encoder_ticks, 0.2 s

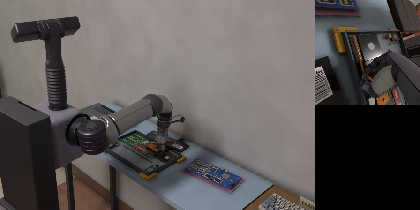R joints 101 9 40 56 134 79 7, 553 -100 18, 27 11 -96, -88 -37 -29, 0, tips 15 32 89, 16 44 91, 6 36 56, -8 34 50. Torso joints 742. Base. Camera -699 -1060 991, 70 57 -43, 64 -77 3
3199,2151,2498,2688,3570,2950,2127,0,15,32,89,16,44,91,6,36,56,-8,34,50,742,0,0,2048

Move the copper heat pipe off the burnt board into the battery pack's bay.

3225,2159,2503,2711,3573,2960,2135,0,17,44,82,19,31,82,6,36,55,-8,34,50,742,0,0,2048
